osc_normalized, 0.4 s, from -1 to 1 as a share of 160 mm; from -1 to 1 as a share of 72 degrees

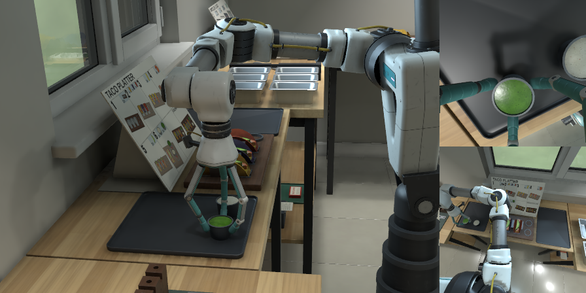R 464 180 33, 1 0 -100, -92 -39 0, 48, tips 0 -29 200, 26 16 200, -27 16 200. Camera 385 1229 614, 6 -93 -36, -100 -5 -4

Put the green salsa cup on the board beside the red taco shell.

[0.008, -0.215, 0.403, 0.000, 0.000, 0.000, 0.62, 0.000, 0.000, 0.000, 0.000, 0.000, 0.000, 0.000, 0.000, 0.000]
